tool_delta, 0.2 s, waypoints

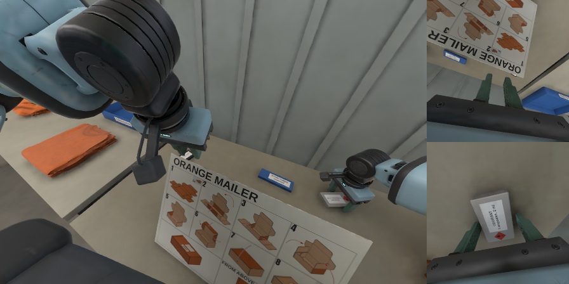R 479 517 276, 16 99 1, -2 0 100, 72. L -51 214 223, 11 93 36, -96 0 29, 24. Base. Camera 534, 0 64 77, 100 0 0

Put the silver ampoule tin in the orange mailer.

R500500500500500500497 L500500500 B500500500
